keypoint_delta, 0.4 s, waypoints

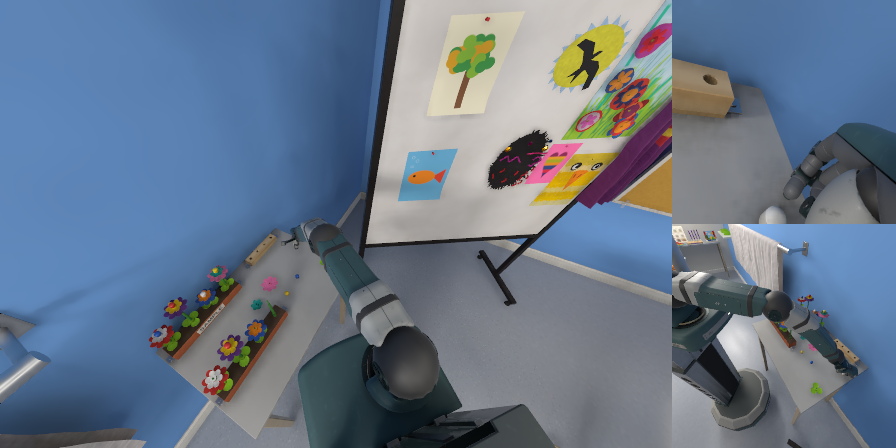R -218 952 721, -13 99 -4, -29 0 96, 14, tips 17 27 106, 18 68 107, 6 43 74. Base. Camera 962, 0 74 67, 100 0 0

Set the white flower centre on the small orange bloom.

R500511501501499494498499503t500500500i500500500m500500500 B500500500
